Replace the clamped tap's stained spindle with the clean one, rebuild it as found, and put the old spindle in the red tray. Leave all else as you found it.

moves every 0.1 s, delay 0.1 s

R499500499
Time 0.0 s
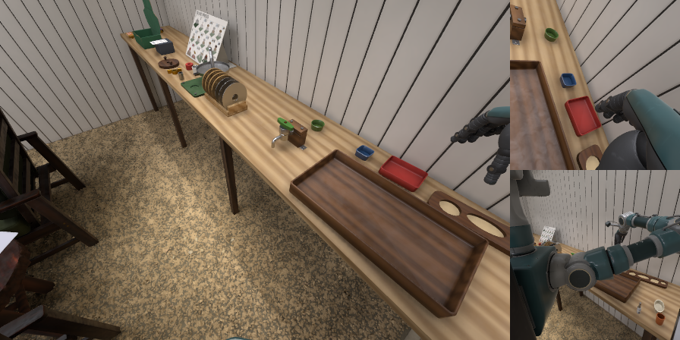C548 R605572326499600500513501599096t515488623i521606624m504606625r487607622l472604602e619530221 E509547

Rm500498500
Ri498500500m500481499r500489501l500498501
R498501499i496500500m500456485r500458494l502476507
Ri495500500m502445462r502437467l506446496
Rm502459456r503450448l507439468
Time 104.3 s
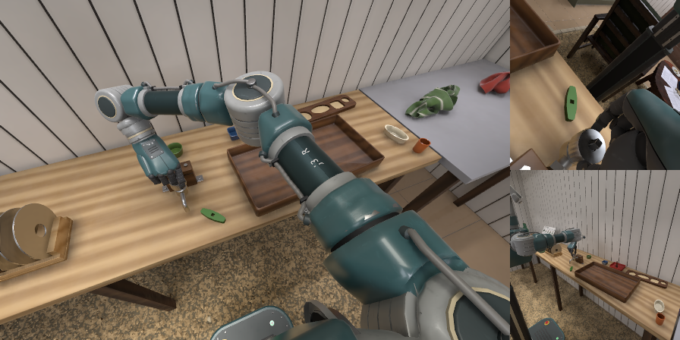C553 R442616330499600500568500427022t515521624i515572625m506544563r490542556l478542551e498556323 E479552

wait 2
R500501499500501500500
R500501499500507500500
R500501499500516500500
R500501499500532500500
R500502499500547500500e533499512
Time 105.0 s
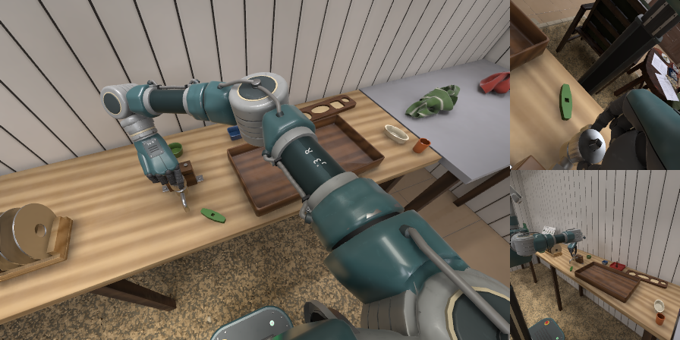C553 R442616330500600500548500412022t515522624i516572625m506544563r490542556l478542551e502557325 E479552

R500502498500554501500
R500502498500555501500t504523494m500501500r500501499e551497514
R500502498500556501500
R500502498500556500500
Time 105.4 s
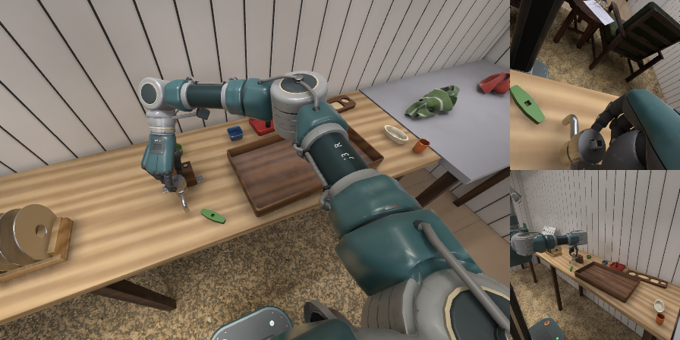C553 R442616329500600500470500404022t515521624i516572625m506545563r490543556l478542551e522558330 E479552

R500502498500556500500e552486504
R500502499500555501500
R500502498500549501500e534469498
R499502498501543501500e518457496
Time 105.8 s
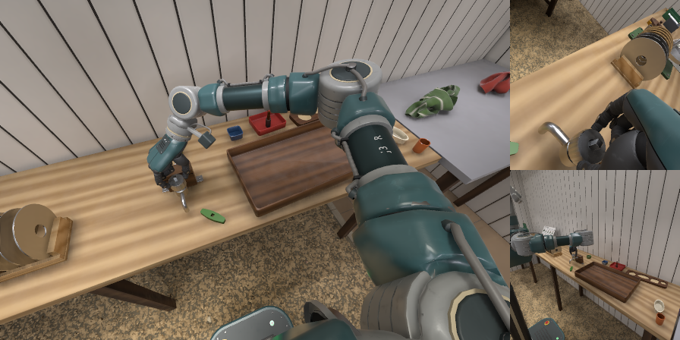C553 R442616329500600500412500453022t515522624i516572625m506545563r490543556l478542551e540551331 E479552

R499502498501538500500
R499501498501531501500e497453492
R499501498500525501500
R499501498500523500500
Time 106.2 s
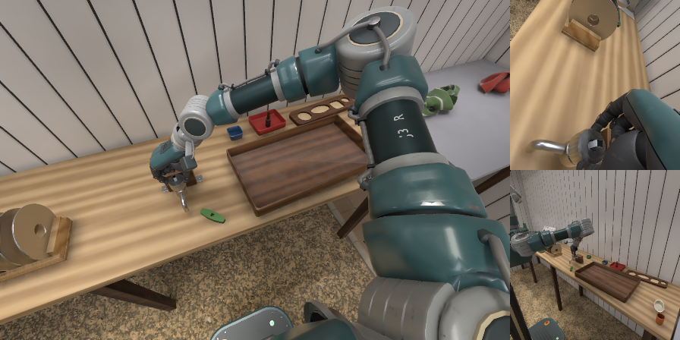C553 R442616329499600500400499498022t515521624i516572625m506545563r490543556l478542551e539532329 E479552

R499501498500522500500e488470491
R499502498500524500500e500494498
R499502498499530500500e510519506
R499502498500535500500e509531509
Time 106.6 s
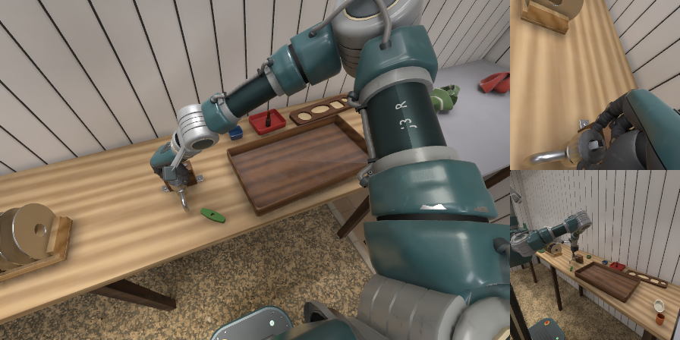C553 R442617329500600500406500533022t514521624i516572625m506545563r490543556l478542551e537530328 E479552

R499501499500540501500
R499501499500547501500t505523494
R498501498500553500500e464504500
R498501498500556500500
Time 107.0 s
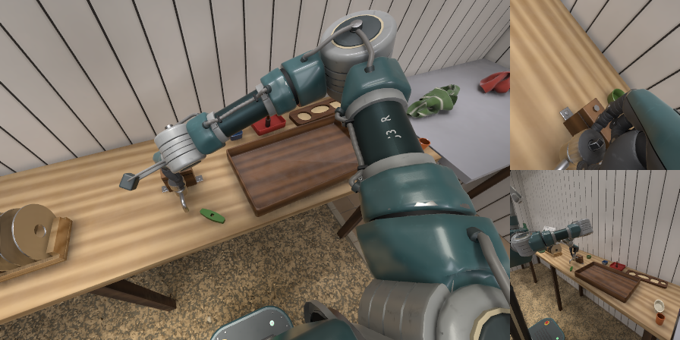C553 R441617329499600500445500583022t515521624i516572625m506545563r490543556l478542551e530538330 E479552

R499501498500557500500e453502495
R499501499500557500500
R499501499500557499500e457506491
R499501498499557500500e460505489
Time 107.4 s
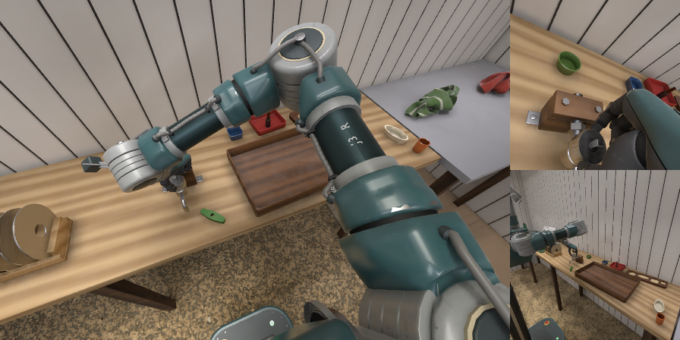C553 R442617330499600500523500597022t514521624i515572625m506545563r490543556l478542551e511542327 E479552

R499501498499557500500
R500502498499557499500e469510489
R500502498499553499500t505516497i502484496
R499502498499537500500t501505499i500495499
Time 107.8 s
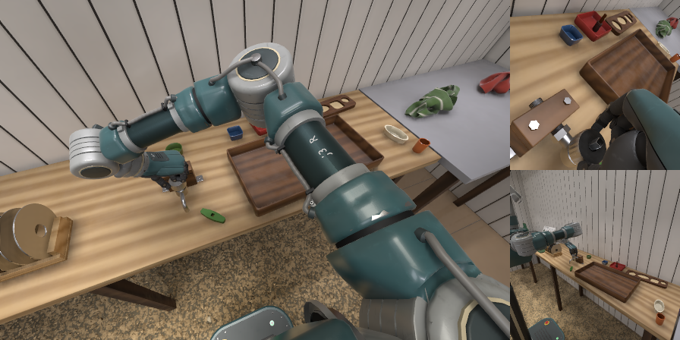C553 R442617330499600501586500552022t514522624i515572625m506545563r490543556l478542551e498547323 E479552

R500502498499520500500t500499500i500501500e496512499
R500501498499509500500t500498500
Rt500498500i500501500
Rt500498500i500502500
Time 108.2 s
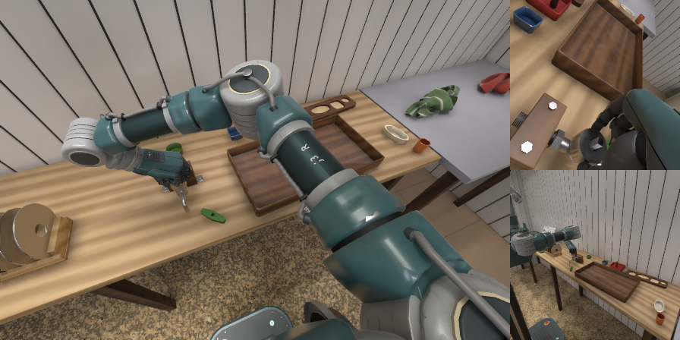C553 R442617330499600501594500535025t514520624i515575626m506545563r490543556l478542551e497551322 E479552

Rt500494500i500505500m500499502r500499502l500499501
Rt501492500i500508500m500498506r500499504l500499504
Ri500505500m500498507l501498506
R501501499t501497500m500499507r500499506l500500504
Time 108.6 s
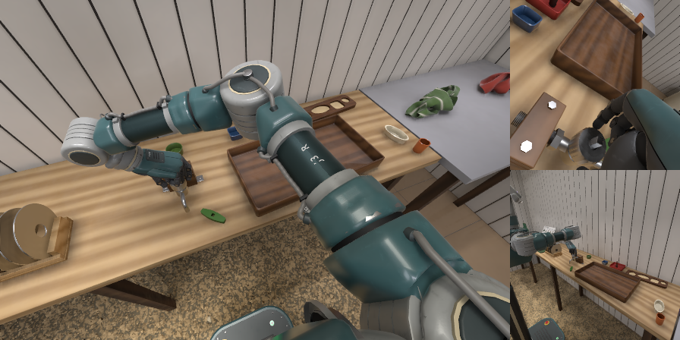C553 R442617329499600500594500535035t514513624i515582626m506543568r490542559l478540554e497551322 E479552

Rm500500505r500500504l500500502
Rm500501504r500501503l500500502
Rr500500502
Rm500500501
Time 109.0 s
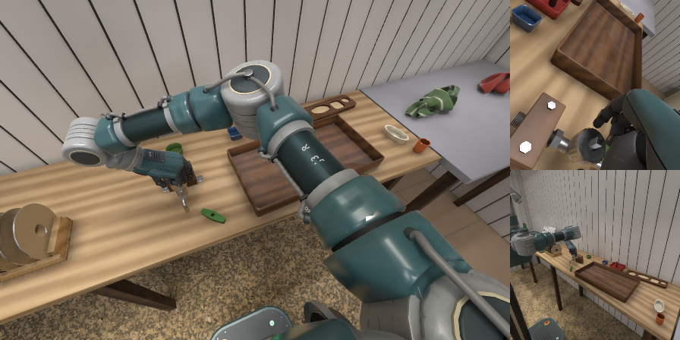C553 R442617329499600500594500535036t515512624i515582626m506544574r490541564l478540558e497552323 E479552

Rl501500501
R500500499500496500500r500499501
R500500499500489500500l501500501e501486500
R500500499500475500500r500499501
R500500499500458499500r500500501l500499501
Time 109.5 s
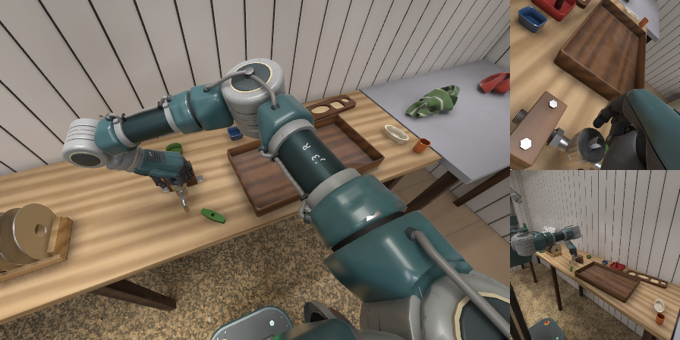C553 R442617329499600500589501545036t515512624i515582626m506543574r490540565l479540559e499548323 E479552

R500500499501448499500e525478508
R500501498501445500500
R499501498500445500500e535476508
R499501499500445500500
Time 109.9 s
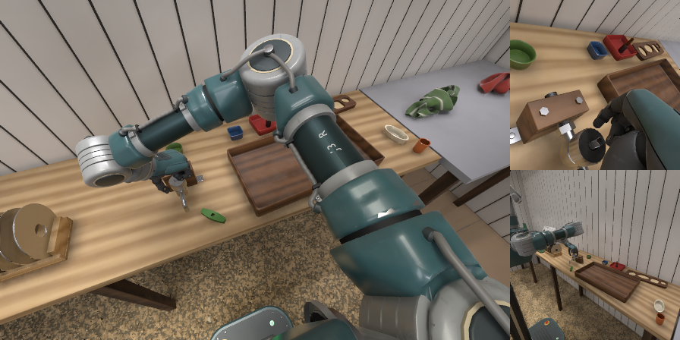C553 R442617329500600500534500594036t515512624i515582626m506543574r490540566l478539559e510541327 E479552

R500500499501445500500
R500500499501444500500e551488506
R500500500500444499500
R500500500500445499500e546489500
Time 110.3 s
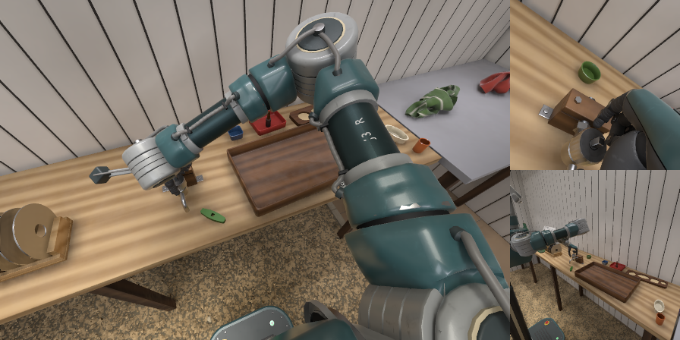C553 R442617329500600500455500589036t515512624i515582626m506543574r490540566l478539559e529537330 E479552

R500501500500451500500
R499501499500460501500e523486496
R499501499500466500500
R499500500500468500500
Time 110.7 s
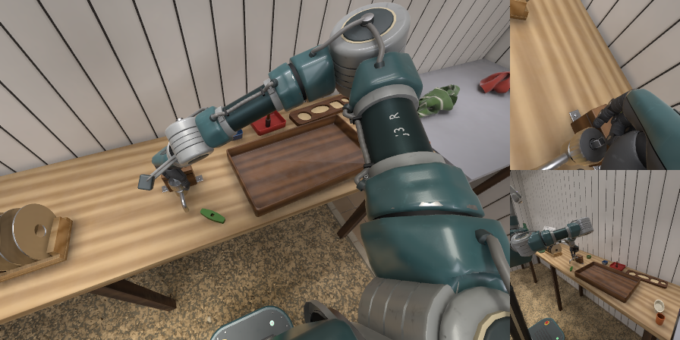C553 R442617328500600500409500541036t515512624i515582626m506543574r490540566l478539559e538533329 E479552

R499500500500471500500e506493498
R499501500500474500500e511514503
R500501499500475500500
R501502499500474500500
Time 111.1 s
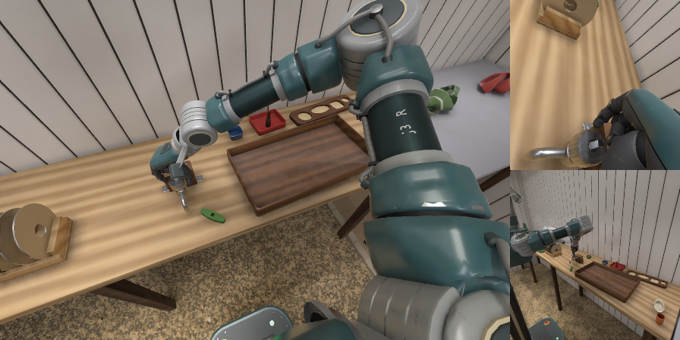C553 R442617329500600500400500502036t515512624i515582626m506543574r490540566l478539559e541538330 E479552

R500501498500469500500
R500501497500464500500
R500501498500460500500
R500501499500453499500e473520502
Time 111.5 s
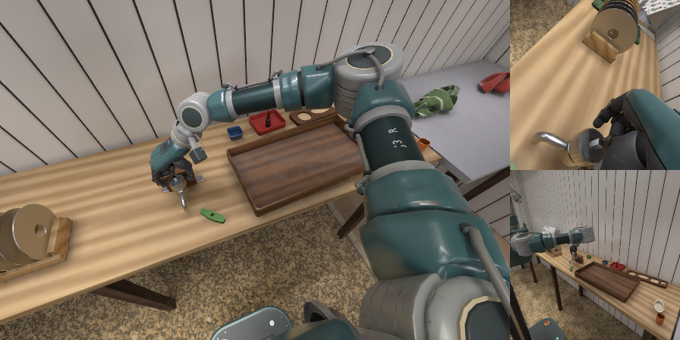C553 R442617329500600500410500457036t515512624i515582626m506543574r490540566l478539559e540553331 E479552

R499501498500447499500
R498501498500444500500e449509498
R499501499501444500500
R500501499501444499500e445496490
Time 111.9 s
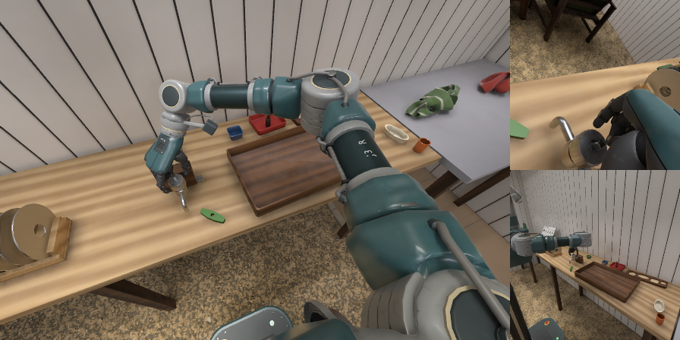C553 R442617329499600499465499406036t515512624i515582626m506543574r490540566l478539559e522559330 E479552

R500501499501444499500
R499501500501444499500
R499501500502447499500t500503500i500497500e458489485
R500500500502461499500t500505500i500495500
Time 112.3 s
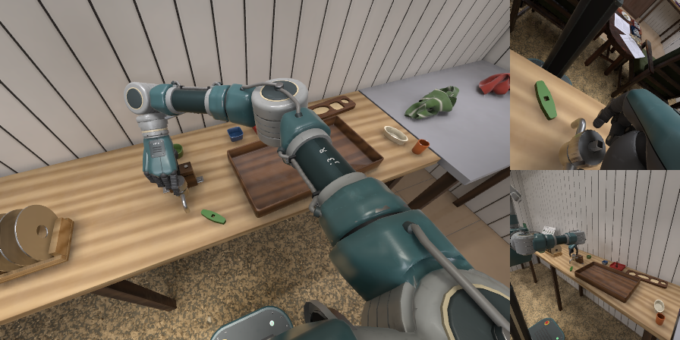C553 R442618329498600498543499410036t515512624i515582626m506543574r490540566l478539559e502559324 E479552

R501500500502478499500i500495500
R501500500501491499500t500504500i500495500
Rt500504500i500495500
Ri500495500
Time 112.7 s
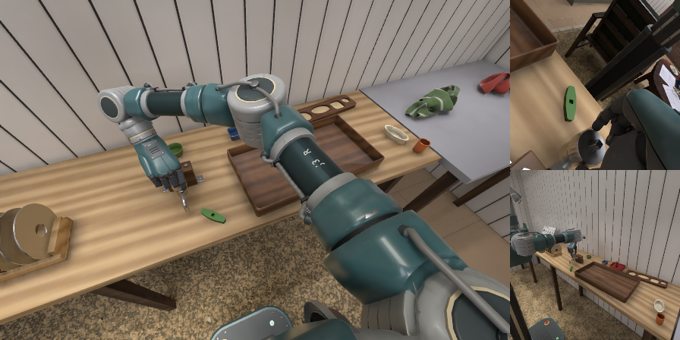C553 R442617329499600499568500426027t515517624i515576626m506543574r490540566l478539559e498557323 E479552

Rt500504500i500495500
R500501499501501500500t500499500i500499500
R500501499501507500500t501508499i501491498m500500499r500500499l501500499
R500501499500516500500t501517497i502483496m500500497r500500497l501500497
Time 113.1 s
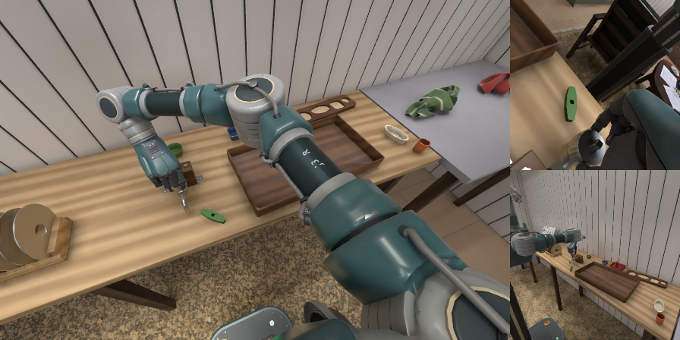C553 R442617329500600500567500425025t515518624i515573626m506543574r490540566l478539559e499557323 E479552

R500501499500532500500t502523495i503477494e517501508
R500501499500547500500m500500497r500500497l501500497
R500501499500554501500t502523494i502477493m500500497r500500497l501500498e543499515
R500501499500556501500t503523494m500500497l501500498
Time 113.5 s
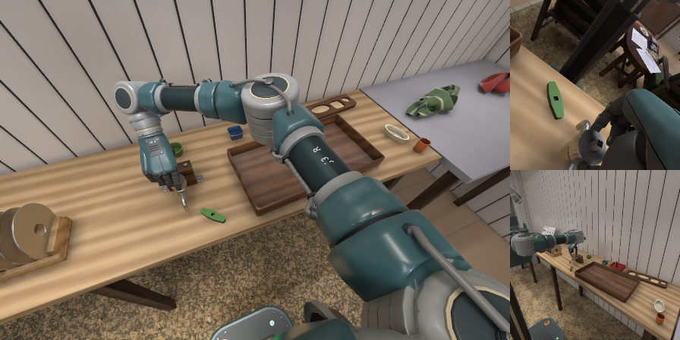C553 R442616329500600500520500402022t514520624i516571625m506543570r490540562l479539556e511558328 E479552

R500501499500556501500m500500497r500500497l500500498e554495511
R500501499500556501500
R500501499500556501500m500500497r500501497l500500498e552484504
R500501499500555501500
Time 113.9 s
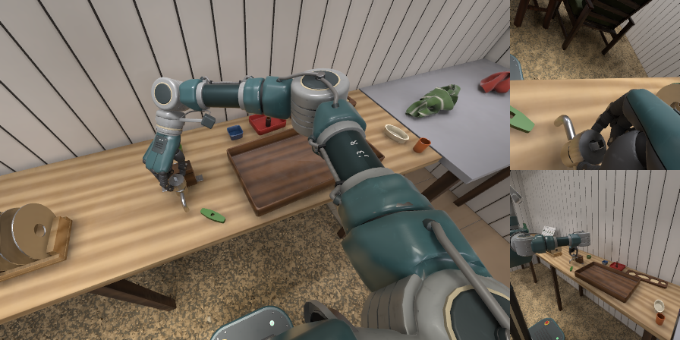C553 R442617329500600500443500418022t514521624i515572625m506543567r490540559l479539554e533556331 E479552

R500501499500549501500t503522495m500500497r500501498l500501498e534471498
R499501499501543501500e521460496
R499501499501539501500
R500500499501532501500m500501499r499501499l500501499e499453493
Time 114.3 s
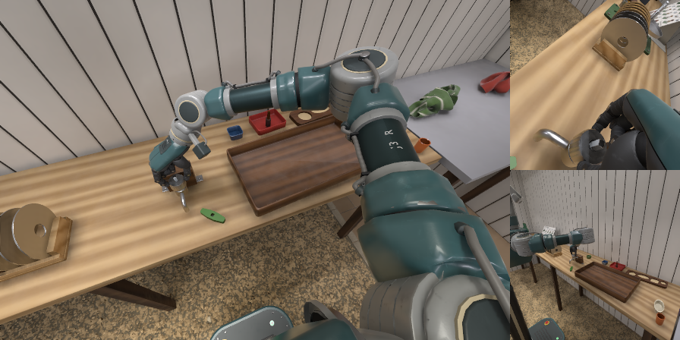C553 R442617329500600500404500473022t515521624i514572625m506543564r490541557l479540552e542542330 E479552

R500500499500526500500
R500501499500524500500e489462491
R500501498500524500500m500501500r500502499l500501500e496481495
R500501498500527500500e505505501
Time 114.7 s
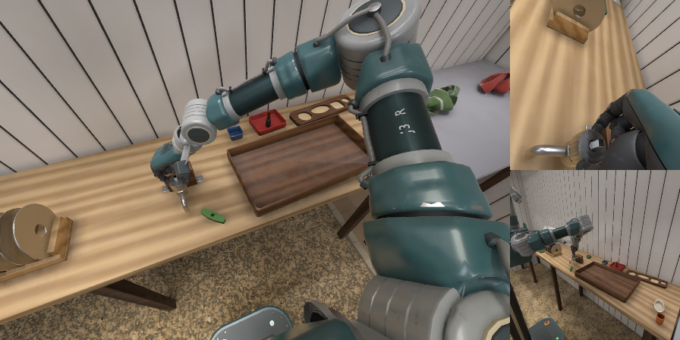C553 R442617329500600500401500511022t515521624i514572625m506544563r490542556l478541551e538530328 E479552

R500501498500533500500e510526506
R500500499501538500500e505529507
R500500499501543501500
R499500499500550501500e473507502
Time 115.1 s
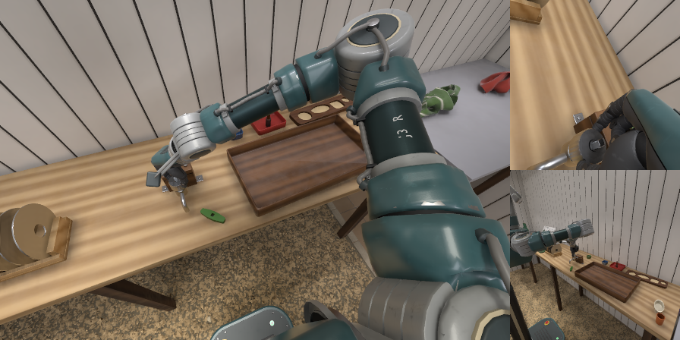C553 R442617329500600500417500556022t516521624i514572625m506545563r490543556l478542551e538541330 E479552

R499500499500555500500
R499500498500556500500e453501497
R500500498500557500500t500521494i504476493
R500500498500557499500e453504492
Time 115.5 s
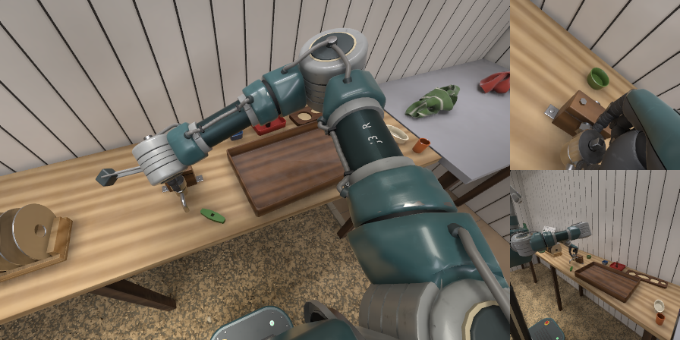C553 R442617329499600500480500598023t515521624i514572625m506545563r490543556l478542551e520545330 E479552

R500500498500557499500e454501489
R500500498500556499500
R501500498499556500500e466500488
R501500498499556500500e468491486
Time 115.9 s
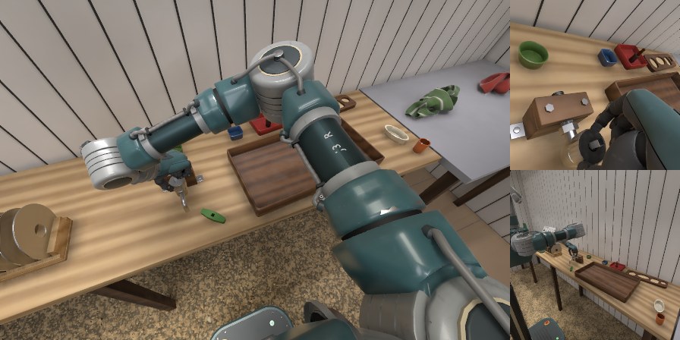C553 R442617329499600500559500581023t514521624i516572625m506545563r490543556l478542551e503548325 E479552

R500500498500546500500t501511498i501488497
R500500498500529500500t499500500i500501500
R500500498500513500500t500499500i500501500e499509500
R501500498500504500500t500499500i500501500
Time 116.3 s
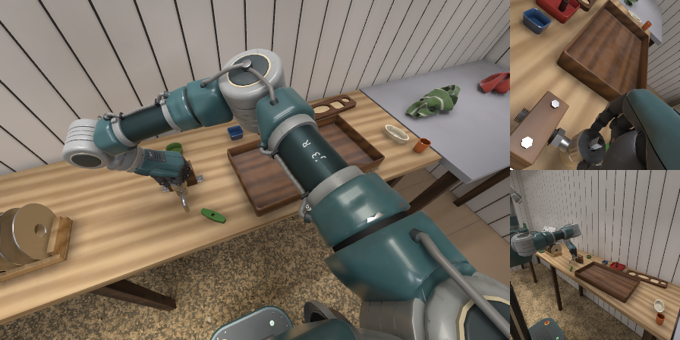C553 R442617329499600500593500537025t514519624i516574625m506545563r490543556l478542551e497549322 E479552

R500501498500501500500t500498500i500501500
R500501499t500498500i500502500
Rt500493500i499508500m500499504r500498504l500499503
Rt501494500m500500506r500499503
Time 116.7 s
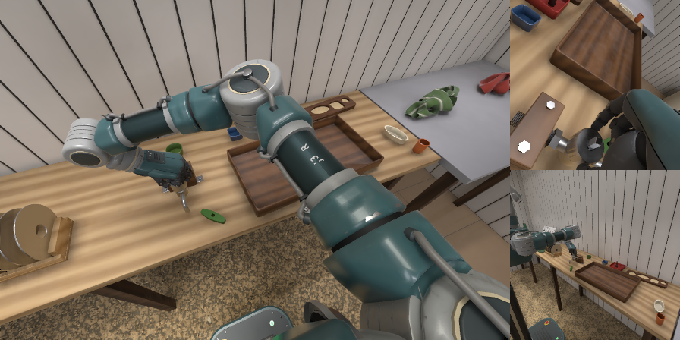C553 R442618329500600500594500535028t514517624i516576625m506545563r490543556l478542551e497551323 E479552

Ri499504500m500500506r500498507l501498506
R499500500m500500506r500499504l501499503
Rm500499505r500500504l500500503
Rm500499504r500500502l500500502
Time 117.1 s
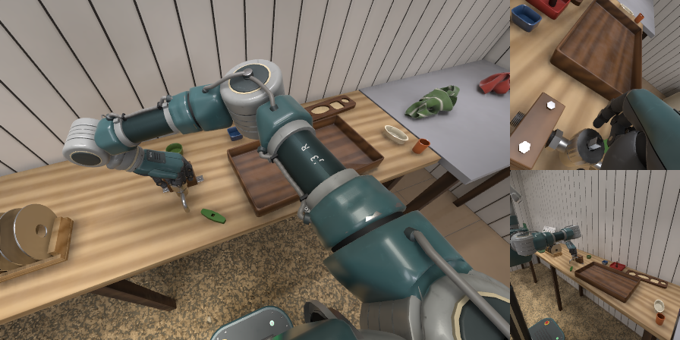C553 R442618329500600500594500535036t515512624i515582625m506544571r490541562l478540556e497551322 E479552

Rr500500502
R500501499
R500501499500499500500r500499501l501500501
R500501499500493500500r500499501
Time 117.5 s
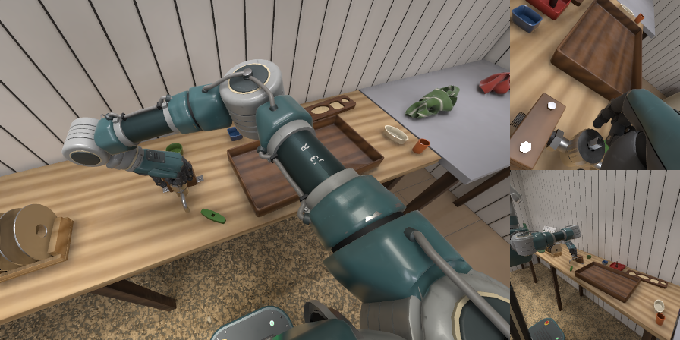C553 R442618330500600500594500535036t515512624i515582626m506544574r490541565l478540558e497551322 E479552

R499500499500484500500r500499501e503482500
R499500499500468500500l500499501e507469500
R500500499501454500500
R501500498501447499500
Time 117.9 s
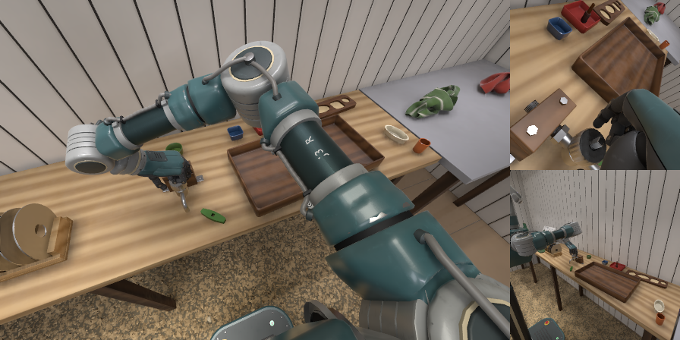C553 R442617330499600500570500572036t515512624i515582626m506544574r490540566l479539560e501542323 E479552

R500501499500445499500
R499501499500444500500
R499501499500444500500
R500500499501445500500e547487507
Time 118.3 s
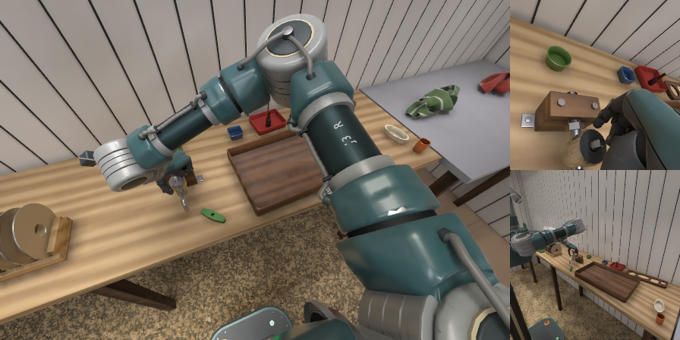C553 R442617329500600500496500600036t515512624i515582626m506544574r490540566l478539560e516537328 E479552

R500500499501445500500
R500501499500445500500e548489502
R500501500500446500500
R500501500500454500500
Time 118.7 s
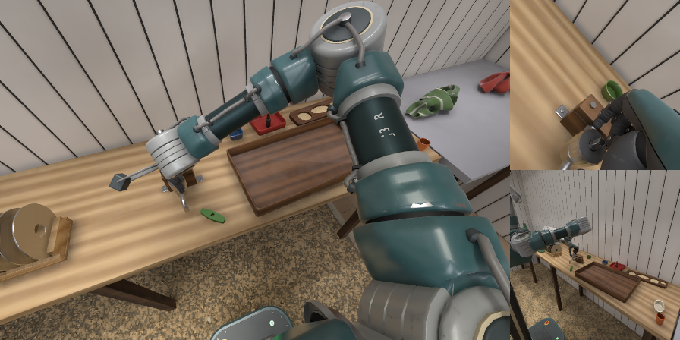C553 R442617329501600500425501566036t515512624i515582626m506544574r490540566l478539560e534535329 E479552

R500501500500463500500e518486496
R499501499499468500500
R499500499500471500500
R499500500500474501500e506498499
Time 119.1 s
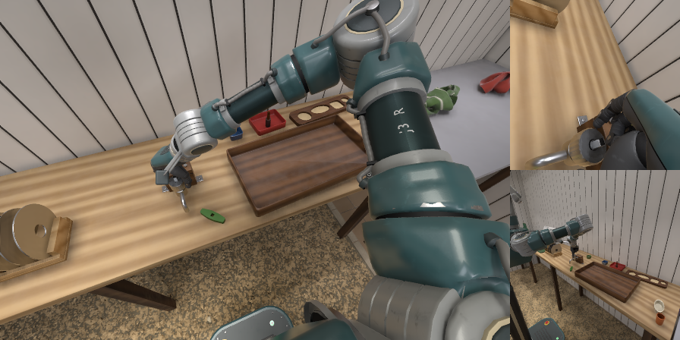C553 R442617329501600500402501522036t515512624i515582626m506544574r490540566l478539560e538531328 E479552

R499501500500475501500e513518504
R500502499500475500500
R501502498500475499500
R500501498500470499500
